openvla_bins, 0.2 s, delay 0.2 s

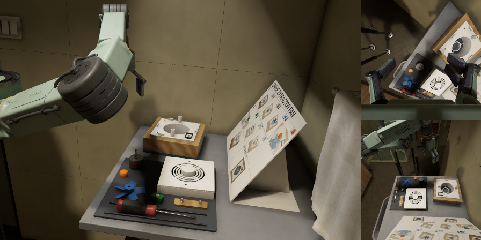R -187 -77 926, -3 86 51, 88 -22 43, 111. Base. Camera 522, 7 -92 -39

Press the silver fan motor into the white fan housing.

137 163 109 138 185 159 132 128 128 128
